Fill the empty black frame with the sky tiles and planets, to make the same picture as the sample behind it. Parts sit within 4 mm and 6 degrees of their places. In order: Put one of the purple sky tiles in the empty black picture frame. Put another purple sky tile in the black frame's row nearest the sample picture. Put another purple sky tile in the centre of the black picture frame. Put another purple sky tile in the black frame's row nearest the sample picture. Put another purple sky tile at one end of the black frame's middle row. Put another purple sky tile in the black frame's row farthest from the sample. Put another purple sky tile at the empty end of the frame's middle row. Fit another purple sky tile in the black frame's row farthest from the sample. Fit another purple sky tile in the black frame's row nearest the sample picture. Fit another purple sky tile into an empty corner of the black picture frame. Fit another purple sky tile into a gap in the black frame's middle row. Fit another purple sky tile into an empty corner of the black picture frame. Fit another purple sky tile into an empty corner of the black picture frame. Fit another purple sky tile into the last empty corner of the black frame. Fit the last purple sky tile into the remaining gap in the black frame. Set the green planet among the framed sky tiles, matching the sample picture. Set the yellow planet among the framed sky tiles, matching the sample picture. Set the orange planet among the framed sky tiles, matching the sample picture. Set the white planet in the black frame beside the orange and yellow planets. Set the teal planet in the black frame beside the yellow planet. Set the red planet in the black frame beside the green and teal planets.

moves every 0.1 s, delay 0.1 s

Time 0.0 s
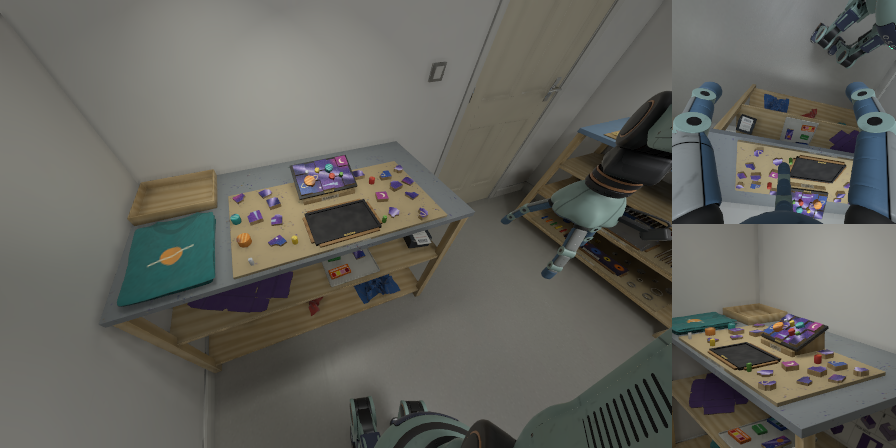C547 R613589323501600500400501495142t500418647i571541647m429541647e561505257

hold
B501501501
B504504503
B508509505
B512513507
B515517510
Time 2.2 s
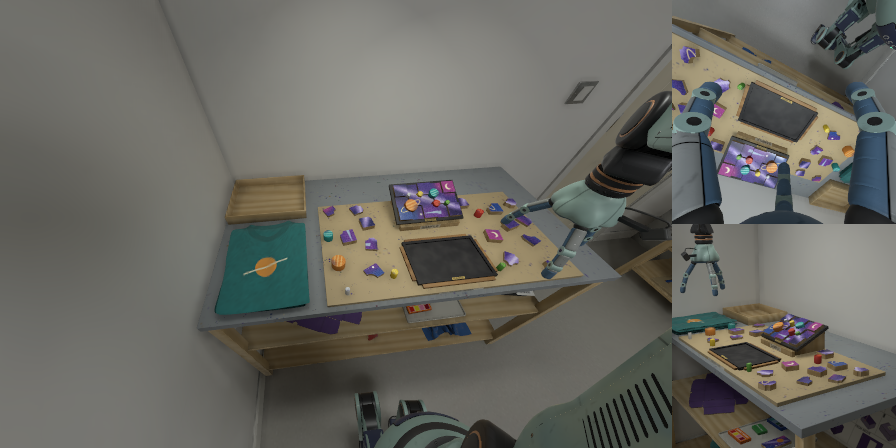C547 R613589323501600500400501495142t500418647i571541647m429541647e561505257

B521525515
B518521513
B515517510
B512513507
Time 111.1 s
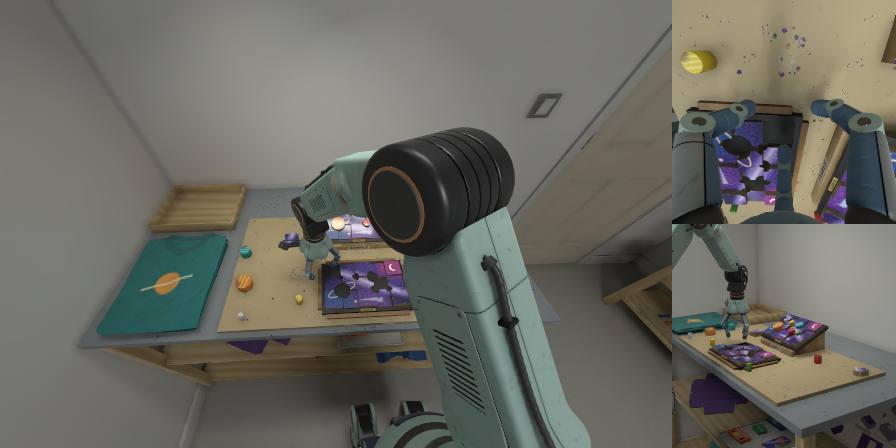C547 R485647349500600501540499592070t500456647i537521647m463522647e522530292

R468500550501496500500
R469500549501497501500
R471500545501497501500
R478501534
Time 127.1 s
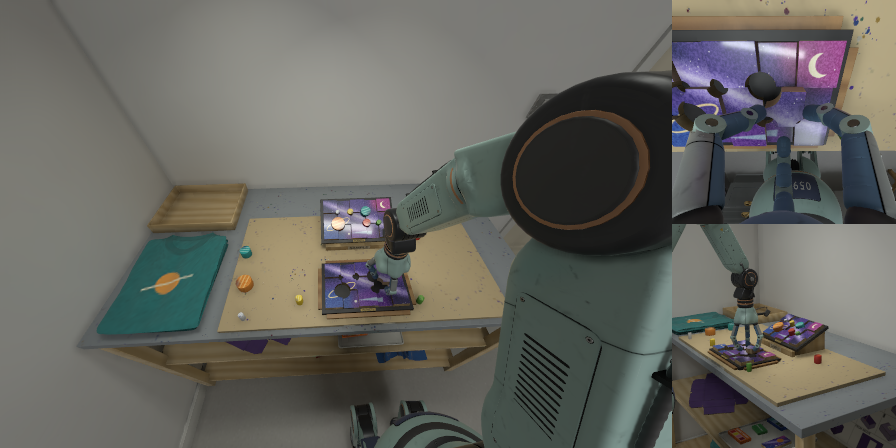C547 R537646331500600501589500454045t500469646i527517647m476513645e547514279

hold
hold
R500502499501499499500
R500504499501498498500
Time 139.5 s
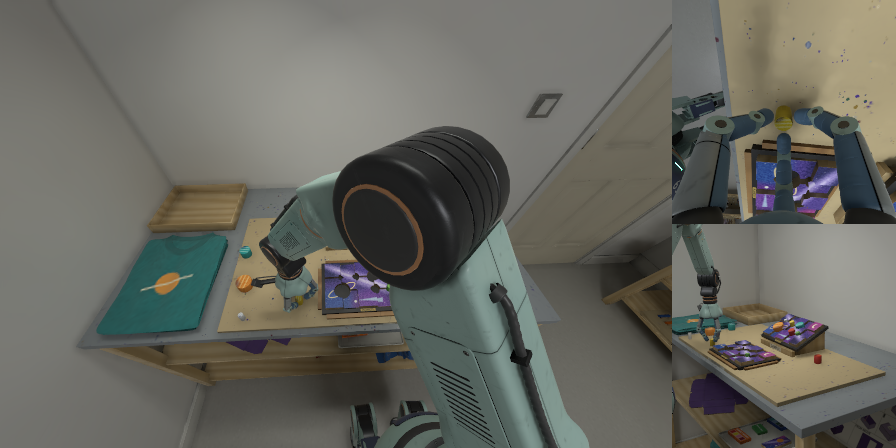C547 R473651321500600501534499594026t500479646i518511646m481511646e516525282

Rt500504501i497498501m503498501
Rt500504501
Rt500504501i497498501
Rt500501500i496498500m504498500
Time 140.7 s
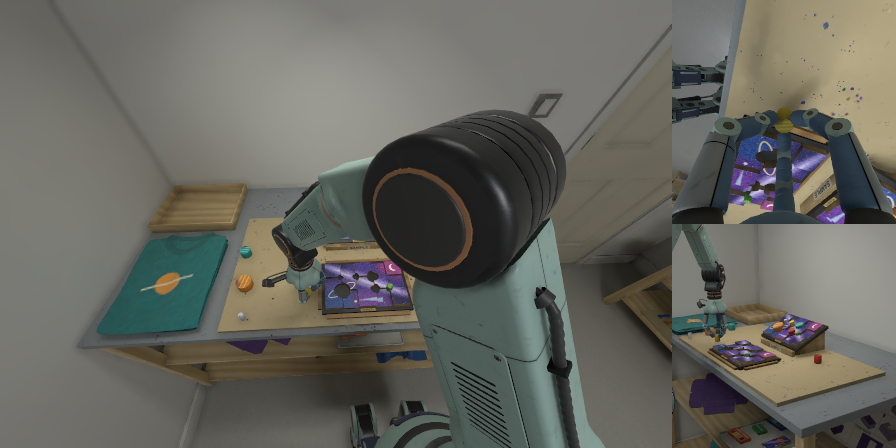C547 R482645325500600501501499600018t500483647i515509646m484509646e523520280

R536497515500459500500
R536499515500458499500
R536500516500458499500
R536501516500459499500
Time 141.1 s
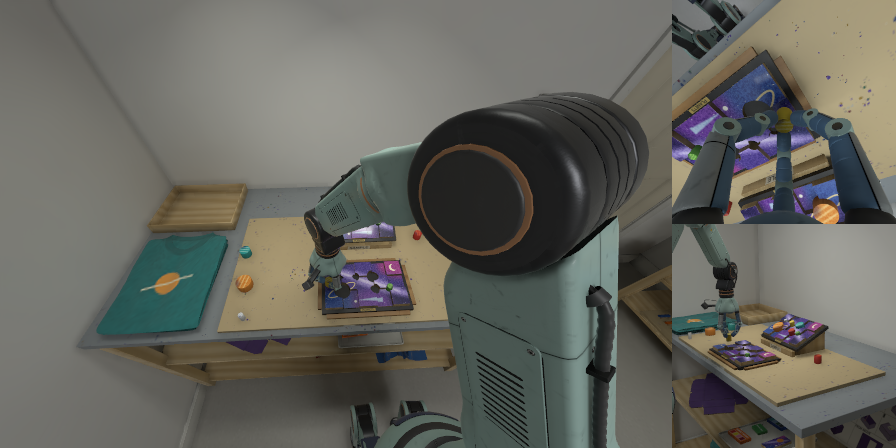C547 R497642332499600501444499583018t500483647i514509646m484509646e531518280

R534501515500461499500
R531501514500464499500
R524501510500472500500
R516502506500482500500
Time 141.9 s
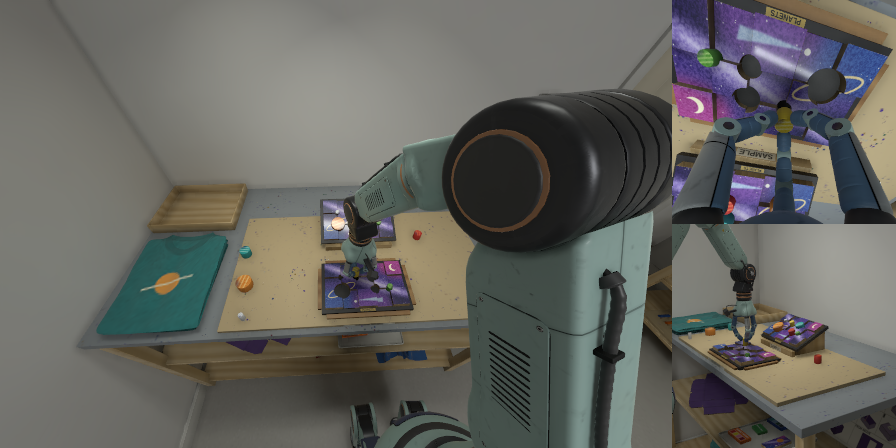C547 R517643340500600500402500522018t500483647i514509646m484509646e538518284

hold
hold
R500503499502500499500
R500506498503499499500
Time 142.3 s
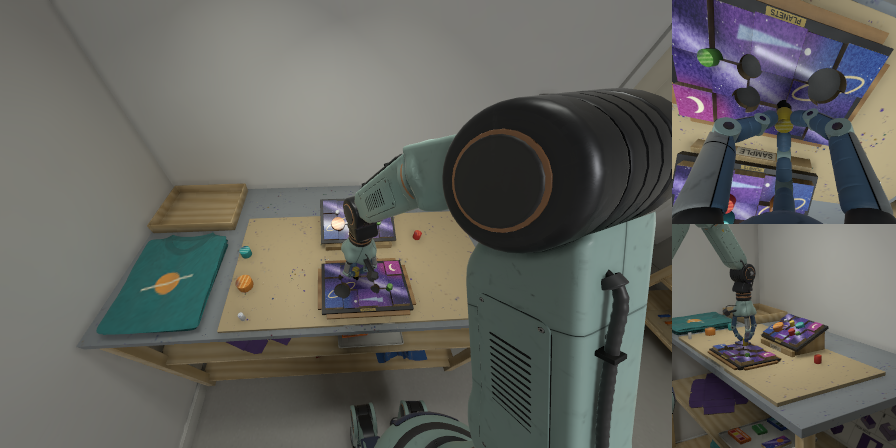C547 R517643340500600501402500521018t500483647i514509646m484509646e538518283

R500508499
R500509500501500500500m505498498
R501509500
R500508500
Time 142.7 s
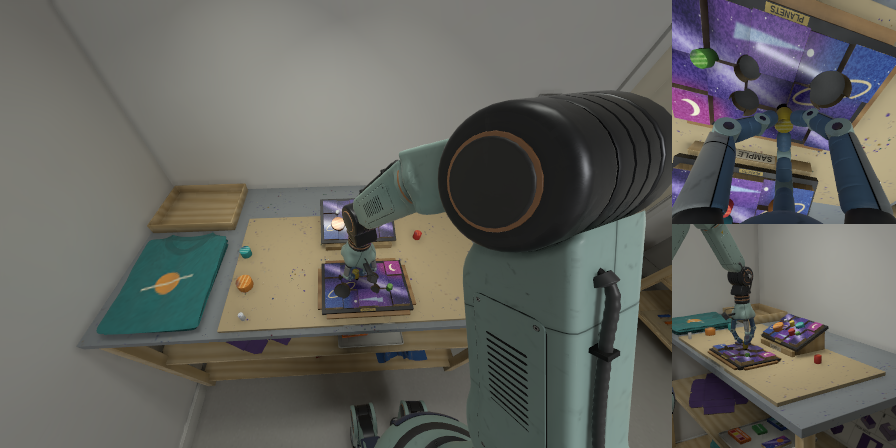C547 R517646340501600504402500521018t500483647i514509646m484509646e538519284

R500505500
R500503500
R500502500
R500502500
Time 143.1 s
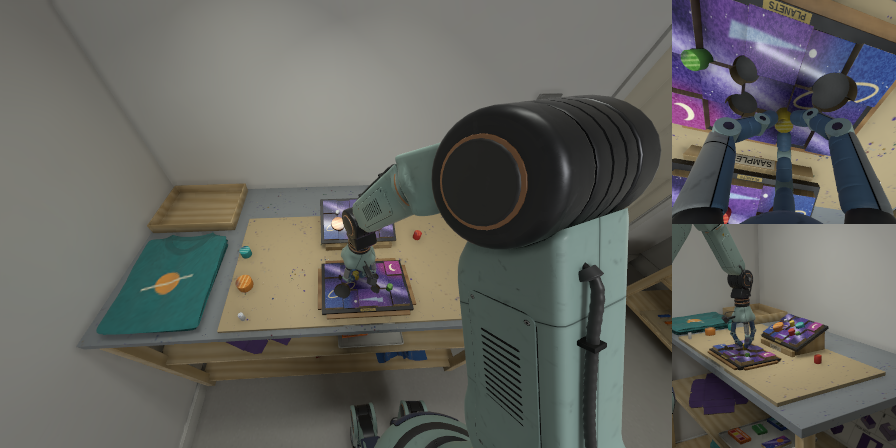C547 R517649340501600504402500521018t500483647i515509646m485509646e537520286

hold
hold
hold
Rt500501499i498499499m502499499
Rt500501500i499500500m501500500
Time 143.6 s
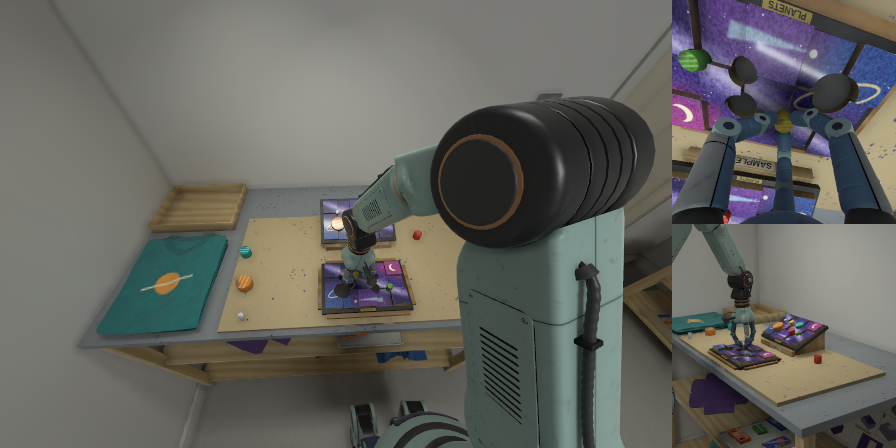C547 R517650340501600504402500521018t500483647i515509646m485509646e537520286

Rt500498500i502501500m498501500
Rt500497500i503501500m497502500
hold
Rt500498500m499500500
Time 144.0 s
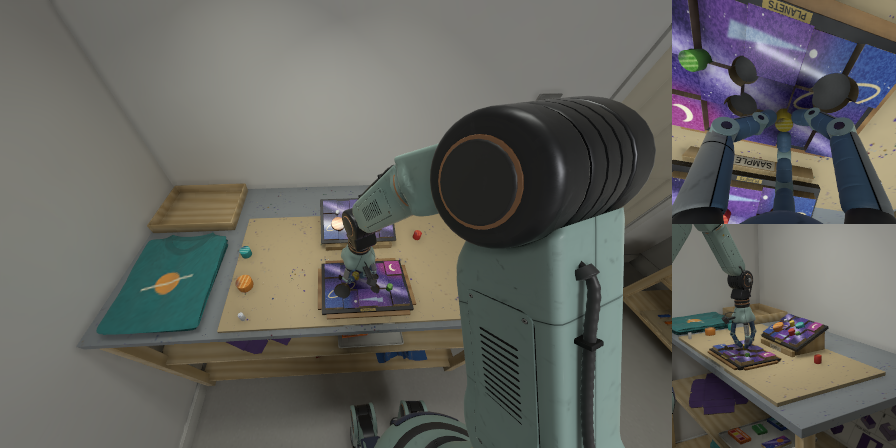C547 R517649340501600504402500521023t500481647i517510646m483510646e537520286

R500497500i501501500
R500492500t500499500
R495488499500501500500t500499500i501501500m499500500
R487488499500502500500
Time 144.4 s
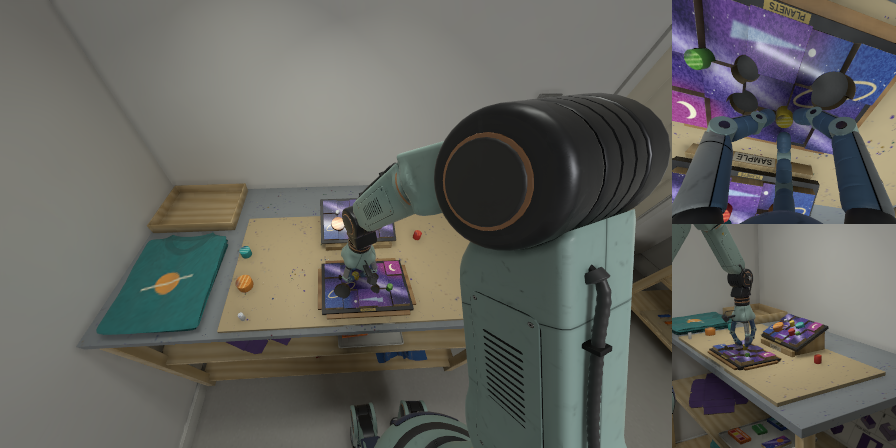C547 R516647340501600504402500521025t500479647i518510647m482510646e537519285

R473491499499504500500t500498500i502501500m498501500
R456496498499507500500t500498500
R444499497500508501500t500496500i504502500m497502500
R439500496500509501500m497502500
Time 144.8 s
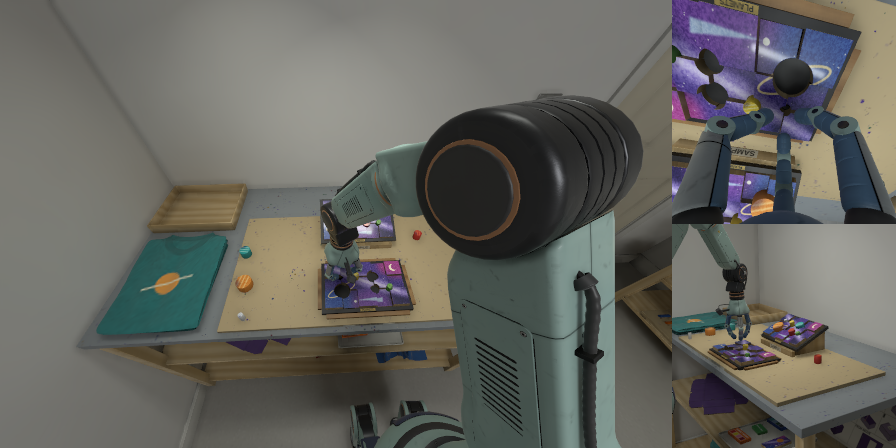C547 R502644339501600504404500529029t500477647i520511647m480511646e533519284

R439500496499509501500t500494500i505503500m495503500
R439500497499510501500t500496500
R438500497499510501500t500494500i505503500m495503500
R438501497500509501500
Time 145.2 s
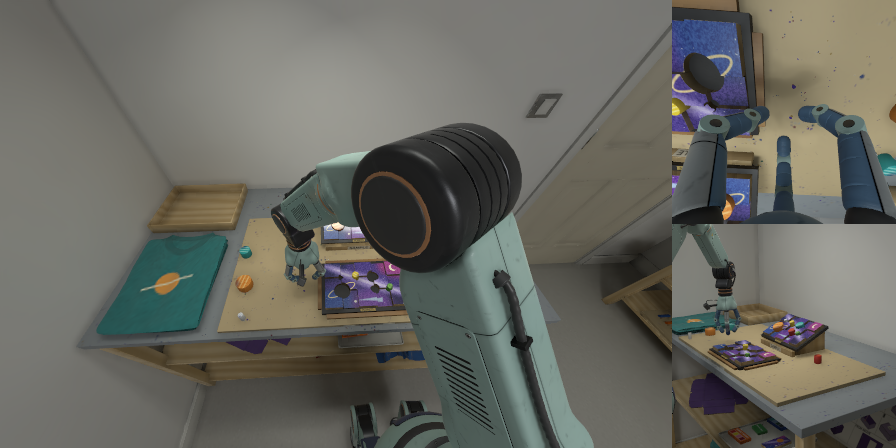C547 R475644337501600502409500543040t500472647i524514647m476514646e520525285

R439501496500509501500t500495500i505503500m495503500
R439500496499509501500
R440501497499509501500t500496500i504502500m496503500
R441503497500509501500t500497500
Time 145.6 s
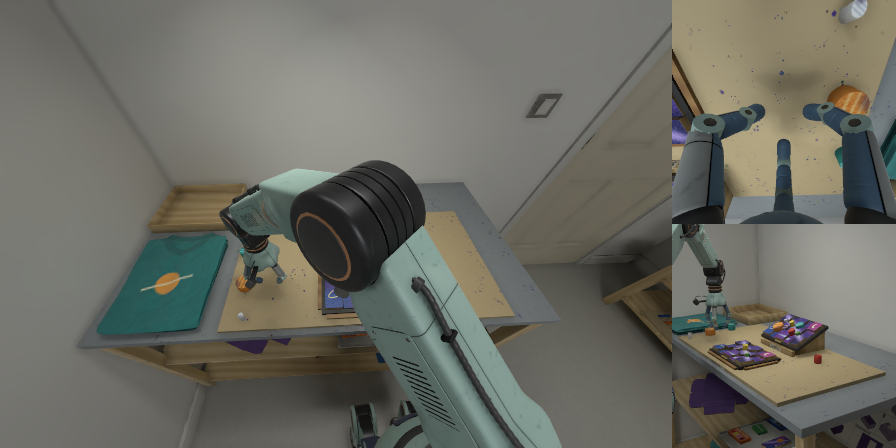C547 R448644336501600501416500555051t500467647i529517647m471516647e506535287

R450504497500508501500t500497500i502501500m498502500
R466505498500505502500
R482504499500503502500
R493501500500501501500m499500500
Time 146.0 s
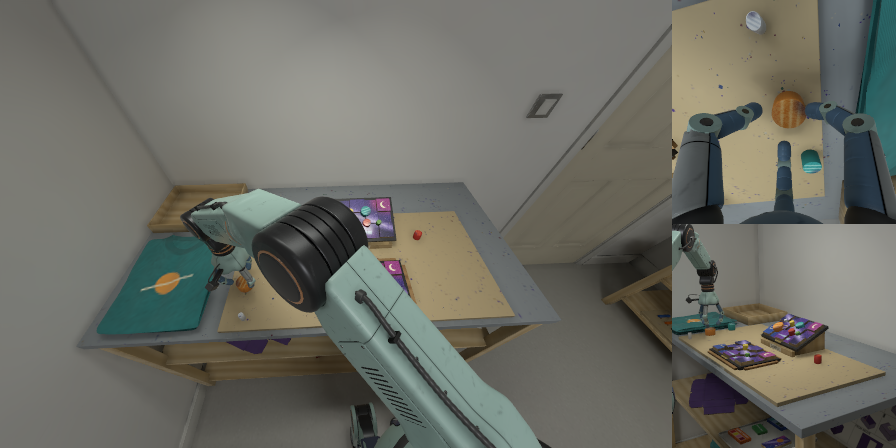C547 R430646335500600501422500563057t500463647i531518647m469519647e494547287

hold
hold
hold
R501504501500504500500
R501508502500507500500
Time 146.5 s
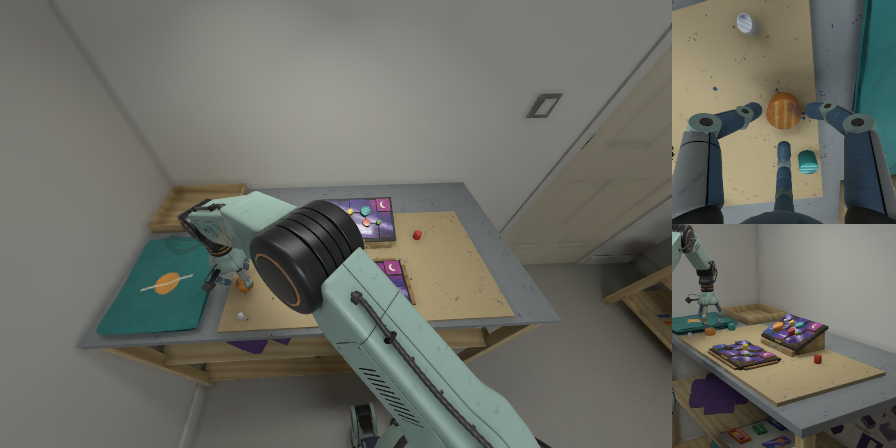C547 R429646335500600501422499563057t500463647i531518647m468518647e493549287

R500511501500505500500
R500512500t500501500i499500500m501499500
R500510500t500504499i495497499m505497499
R500506500t500505500i496498500m504498500
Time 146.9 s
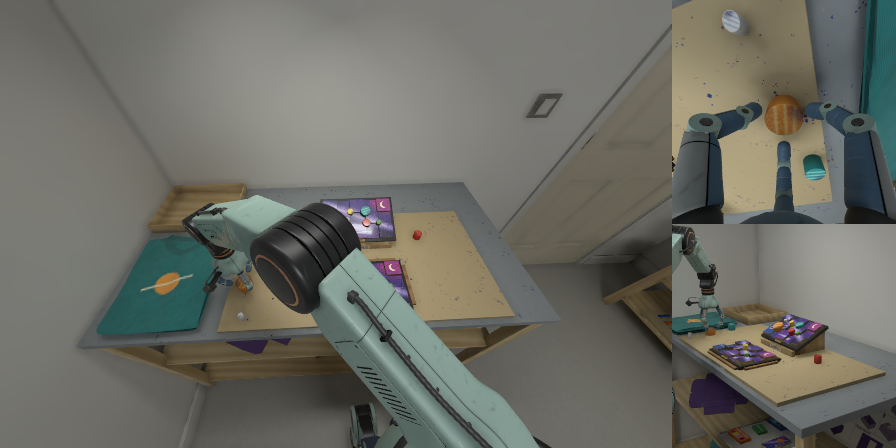C547 R429650335500600501427500568057t500463647i531518647m468518647e492551288

Rt500505500i496498500m504498500
Rt500504500i496498500m504498500
Rt500505500i496498500m504498500
Ri496498500m504498500
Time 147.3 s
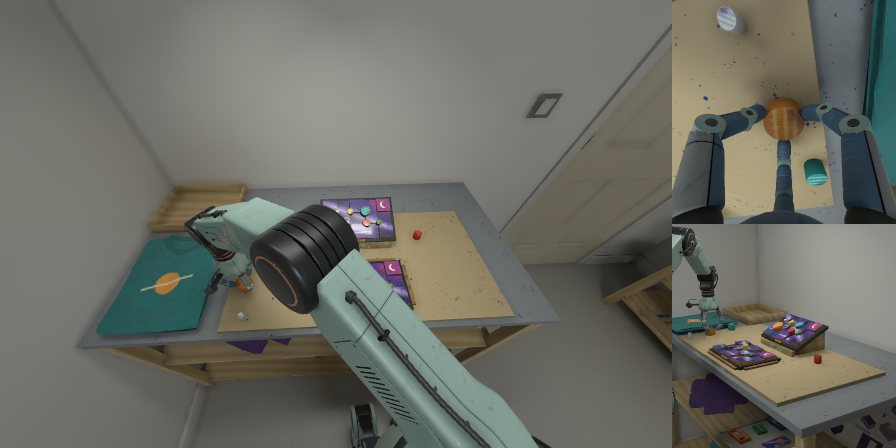C547 R429651335500600501427499568047t500469646i527516647m473516646e492552288

Rt500503499i496498499m503498499
R502499500500499500500
R508494500500494500500i496497498m503498498
R517487499500487500500
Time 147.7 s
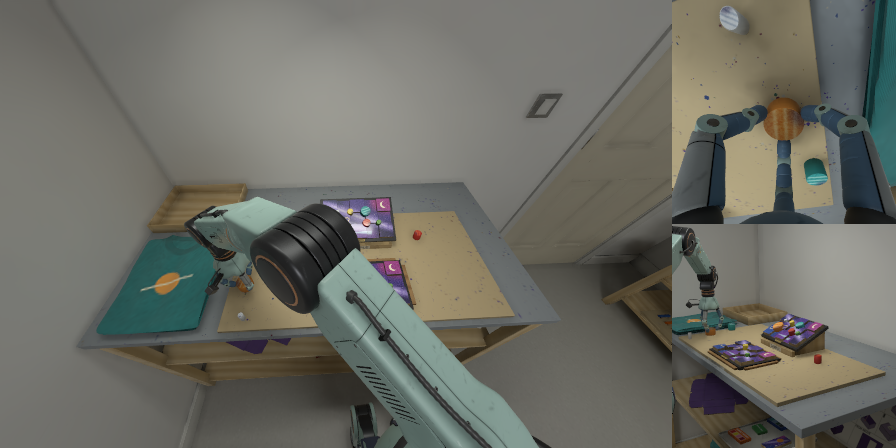C547 R429651335500600501426499567044t500470646i526516647m474515646e492551288

R531481497500476500500
R544478496500466500500
R552481496500460500500
R554487496500458499500
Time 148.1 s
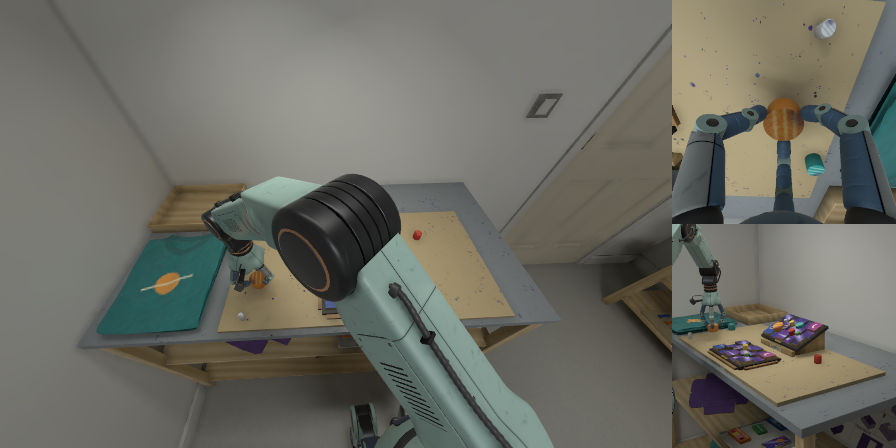C547 R444643334499600501405499532044t500470646i526515646m474515646e501539286

R553494495499457499500
R554498495499457499500
R555500495500457499500
R554500495500457499500
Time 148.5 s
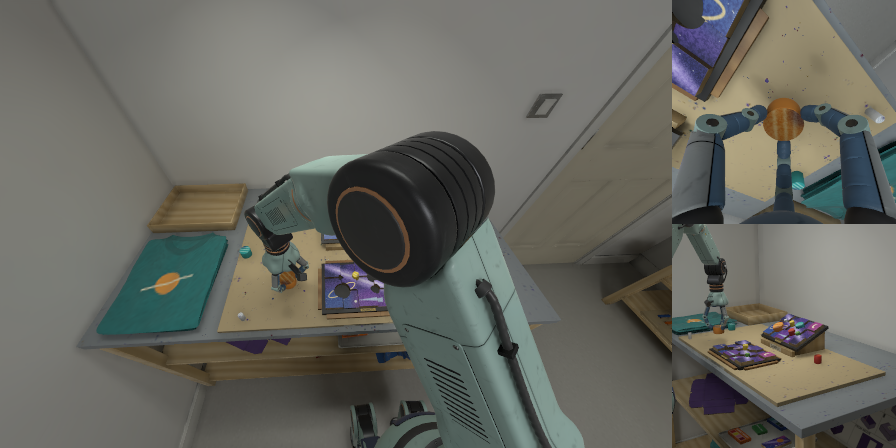C547 R468641332499600501405499469044t500470646i526515646m474515646e515526283

R553500495500457499500
R554500495500457499500
R552500495500458499500
R547500496500461499500
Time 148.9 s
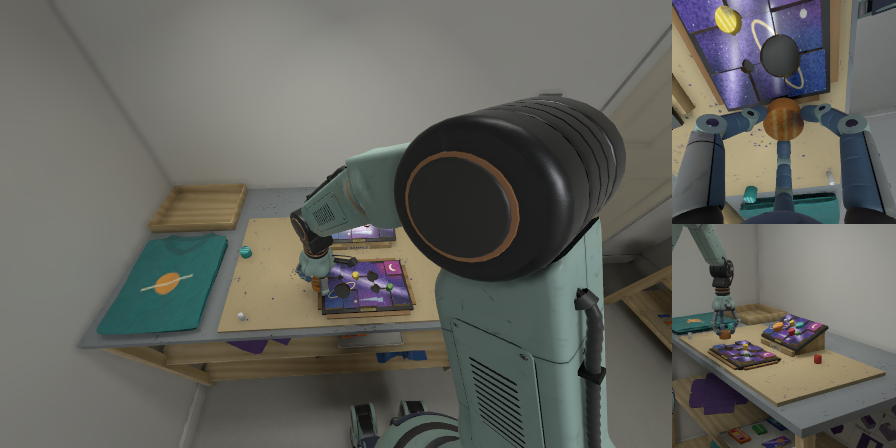C547 R492641329499600501443500418044t500470646i526515646m474515646e528519280

R535500497500471499500
R523500498500482499500
R511500499500491499500
hold
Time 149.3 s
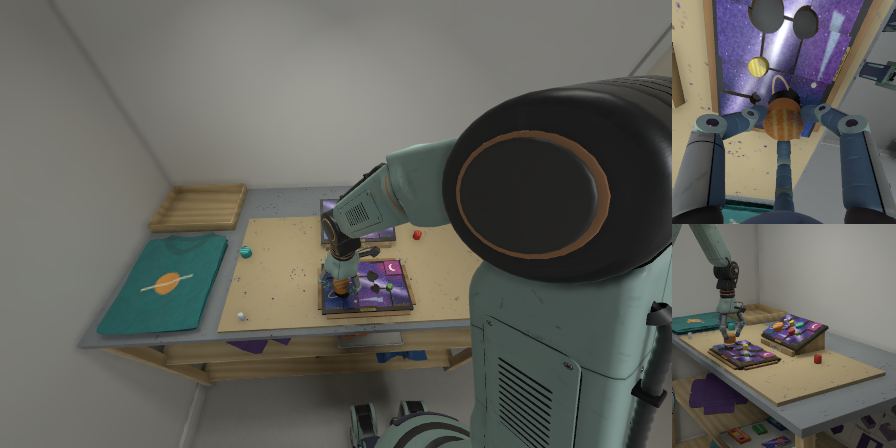C547 R505641328500600501477501403044t500470646i526515646m474515646e535515277

hold
hold
R500507500500499501500
R500515500
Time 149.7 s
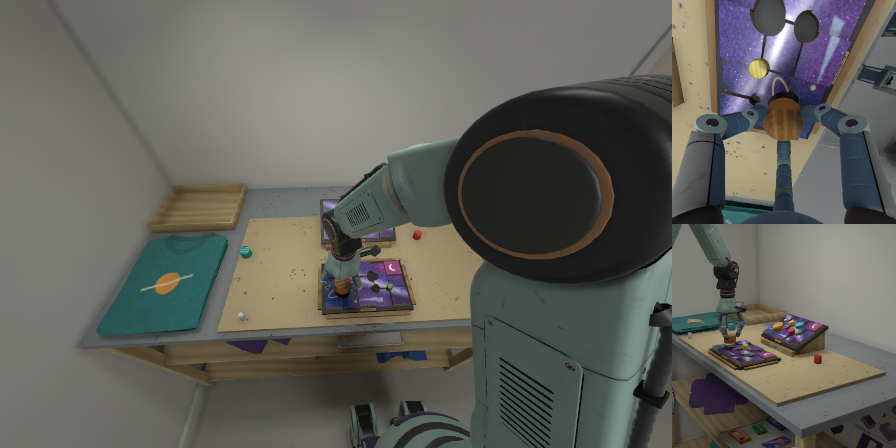C547 R505641328500600501479501402044t500470646i526515646m474515646e535515277

R500515500500499501500
R500511500
hold
R501502501
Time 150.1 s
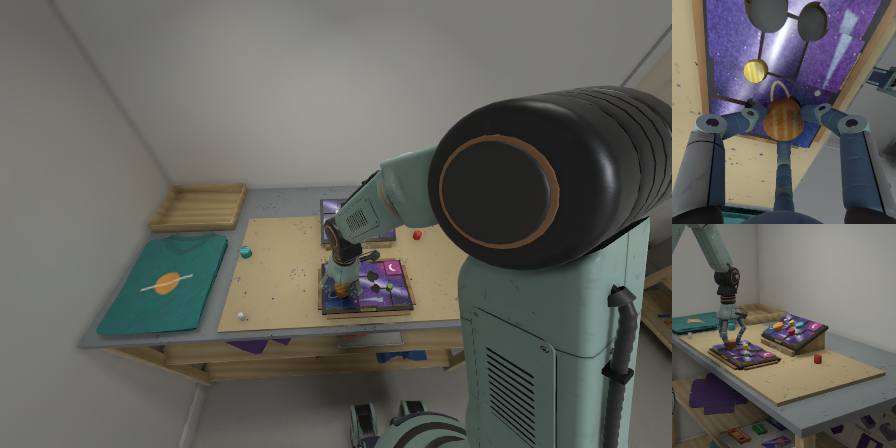C547 R506647328499600501480500402044t500470646i526515646m474515646e534517280

R501504501
R500507500
hold
R499502500
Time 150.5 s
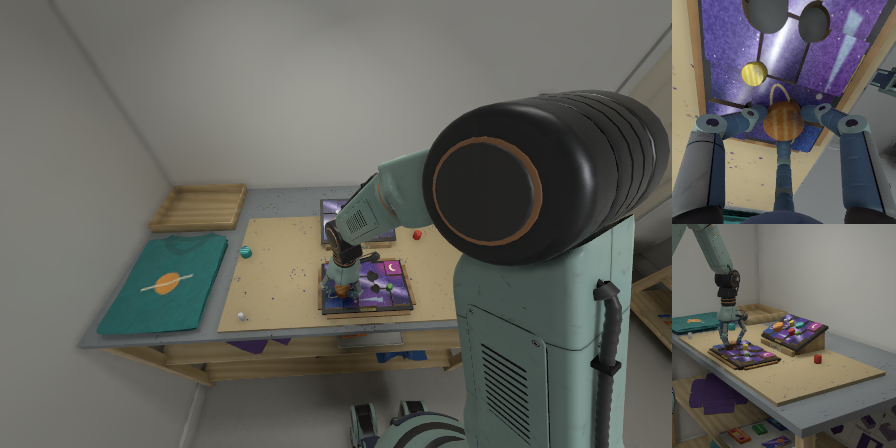C547 R506649328499600501480500402044t500470646i526515646m474515646e533518281

R500502500
R500502500
R500501500
hold
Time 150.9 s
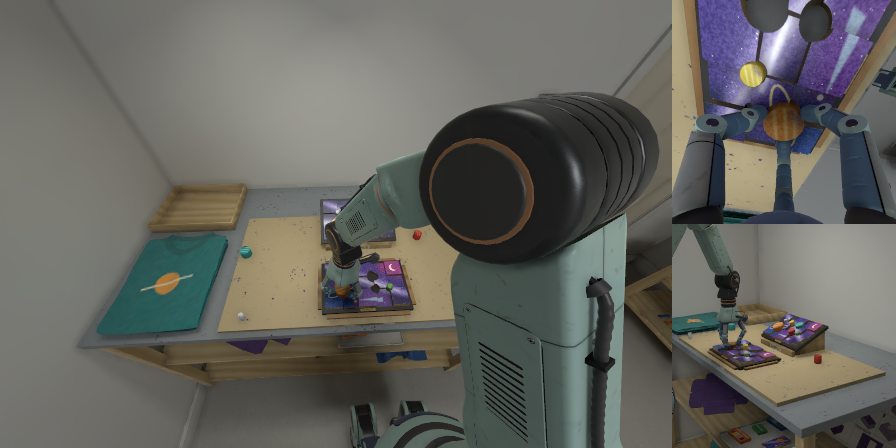C547 R506650328499600501480501402044t500470646i526515646m474515646e533518282

hold
Rt500501500i499499500m501500500
Rt500499500i499500500m501500500
Rt500498500i502501500m498501500
Rt500498500m498501500
hold
Rt500499500i502501500
R500497500t500499500
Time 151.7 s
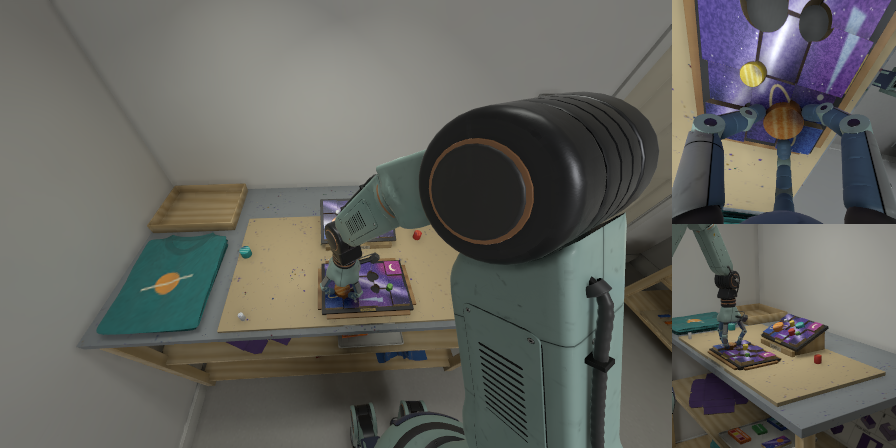C547 R506650328499600501480501402049t500467647i528516646m472516646e533518282

R500492500m499501500
R495488499500501500500
R487487496500502500500
R474490493500505500500t500502499i497498499m502499499
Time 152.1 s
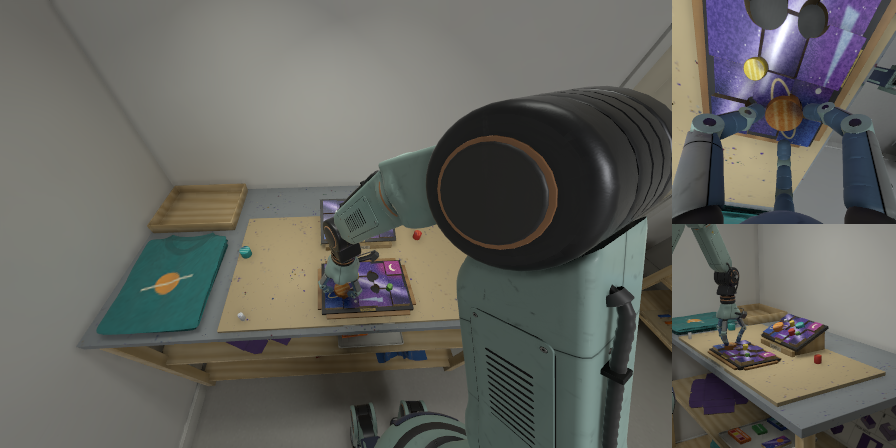C547 R504646328499600501479501402051t500466647i529517647m471517646e534517280

R458496489500509500500t500504499i496497499m504497499
R446500486499511500500t500504500i496498500m503498501
R441500485499511500500
R440500484500512500500t500503501i497499501m502499501
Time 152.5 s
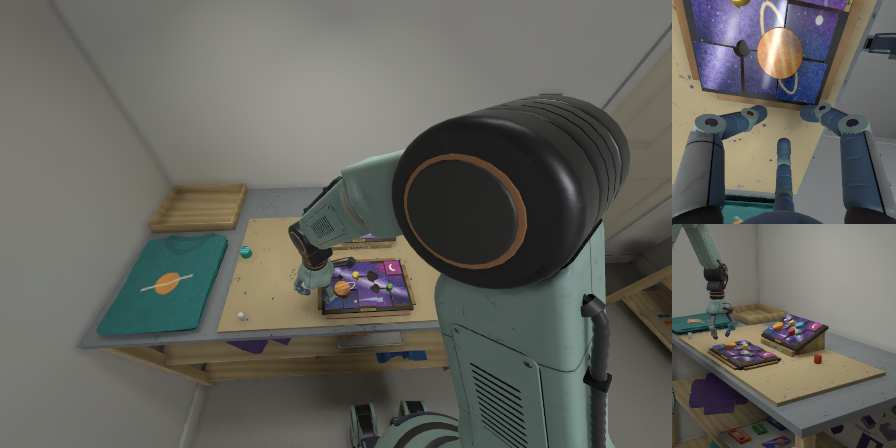C547 R485644323499600501466500406044t500470646i526515646m474515646e527518278

R441501484500512500500t500499500i500500501m501500500
R439501484500512500500t500503499i496497499m505497498
R440500484500512501500t500505500i496497500m504498500
R440501484500512501500t500504500i495497500
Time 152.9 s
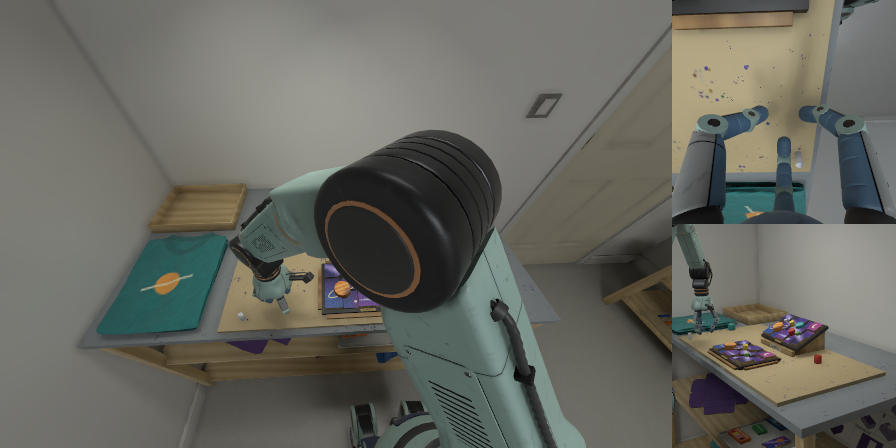C547 R459644316500600501450501414039t500472646i523513646m476514646e513524278

R443503485499511500500t500503501m503498501
R452504488499510500500t500504500i496498500m504498500
R468505492500507501500t500501500i499499500m501499500
R482504495t500504499i495497498m504497498
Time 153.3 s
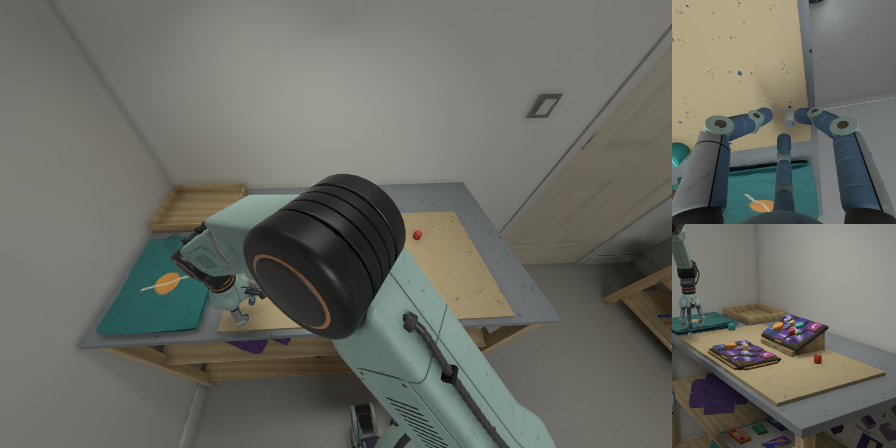C547 R436645310501600500437501423029t500477647i519511647m480511647e499532276

R493502498500501501500t500501500i499500500m501500500
Rt500503499i496498498m504498498
hold
Rt500499500i501500500m499501500
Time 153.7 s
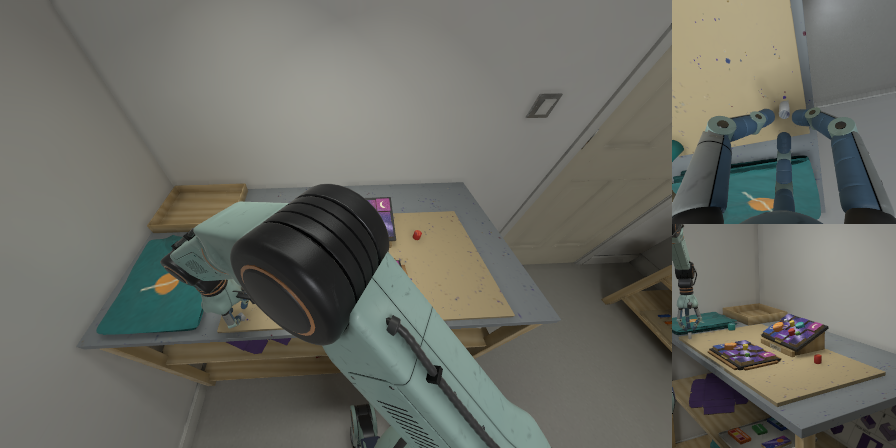C547 R433646309500600500435500424023t500479646i516509646m483510645e496535276

R500500500500503500500t500502500i498499500m501499500
R501502500500508500500m501499500
R501504500500511500500
R501504500500512500500t500498501i502501501m498501501
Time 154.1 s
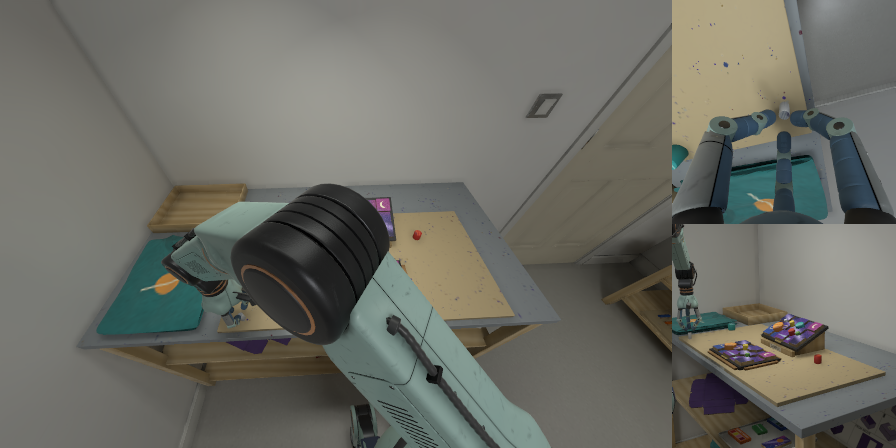C547 R433647309500600500430500429020t500481646i514508645m484509645e496535276

R501506500500510500500t500498501i504502502m498501502
R501510500
R500510500t500502500i499499500m501500500
R500507500t500504499i495497498m504498498
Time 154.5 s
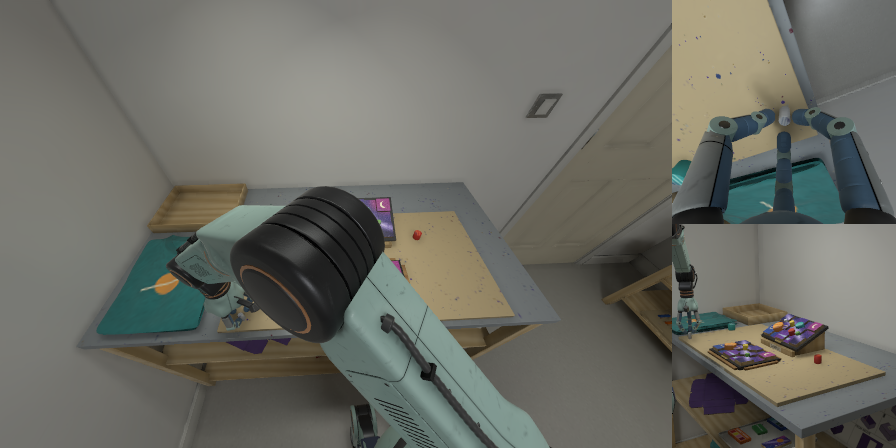C547 R433650309500600500422500437024t500480647i517510647m482510647e495536277

R500504500t500505500i495497500m505497500
Rt500504500m503498500
Rt500504501i497498501m502499501
Rt500504500i496498500m504498500
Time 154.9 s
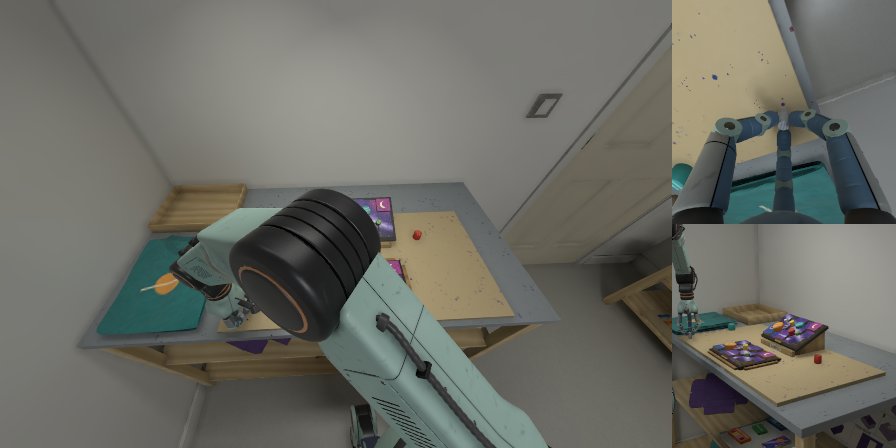C547 R433651309500600500422500437014t500485646i513507647m486508646e495537277

Rt500504500
Rt500502499i498499499m501499499
Rt500504498i495497497m504497498
Rm504497497
R504497502500499500500
